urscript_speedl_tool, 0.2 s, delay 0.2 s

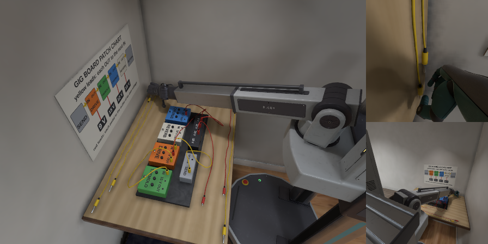R -187 871 1121, 17 57 80, -98 -1 21, 10, tips 18 28 104, 18 68 105, 6 36 87, -8 31 78, -18 32 70. Base. Camera 902, -1 72 69, 100 1 0

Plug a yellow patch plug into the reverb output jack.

speedl(in_tool([0.018, -0.001, 0.012, 0.02, -0.01, -0.03]), a=5)
rq_move(228)
set_thumb([0.000, 0.000, 0.000])
set_index([0.000, 0.000, 0.000])
set_middle([0.000, 0.000, 0.000])
set_ring([0.000, 0.000, 0.000])
set_little([0.000, 0.000, 0.000])
set_base([0.000, 0.000, 0.00])
